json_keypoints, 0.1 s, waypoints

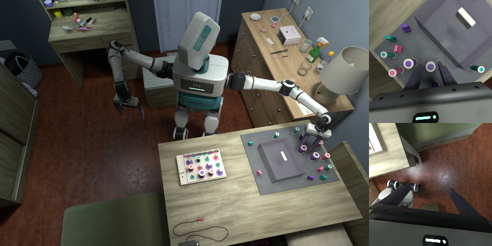R 381 -355 252, 0 0 -100, 0 -100 0, 128. L 282 743 97, 24 -5 -97, -17 -98 0, 51. Base. Camera 1007 124 1375, -49 -12 -86, -22 98 -1
{"right": {"points": [381.0, -355.2, 372.2, 381.2, -281.3, 252.1, 381.1, -429.3, 252.2]}, "left": {"points": [253.8, 748.7, 213.8, 276.0, 708.4, 97.5, 288.3, 777.9, 97.2]}, "base": [0.0, 0.0, 0.000]}

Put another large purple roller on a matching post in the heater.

{"right": {"points": [380.0, -356.0, 371.6, 380.1, -282.1, 251.5, 380.0, -430.1, 251.6]}, "left": {"points": [253.8, 748.3, 214.1, 276.0, 708.2, 97.7, 288.3, 777.6, 97.5]}, "base": [-0.1, 0.0, 0.000]}
